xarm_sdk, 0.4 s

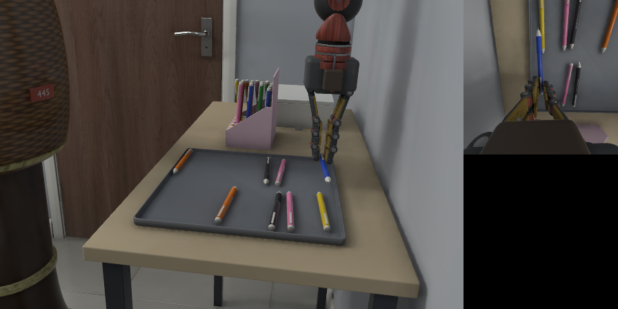R 745 161 66, 0 0 -100, -95 -31 0, 9. Base. Camera 893 -656 347, -36 87 -34, 92 39 2
arm.set_servo_cartesian([744.9, 160.6, 66.2, 179.7, -0.1, -71.9])
arm.set_gripper_position(60)
base.move(0.0, 0.0, 0.0)

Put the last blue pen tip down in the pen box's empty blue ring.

arm.set_servo_cartesian([690.8, 175.0, 107.2, 185.6, 11.9, -77.2])
arm.set_gripper_position(0)
base.move(-0.2, 0.2, 0.0)
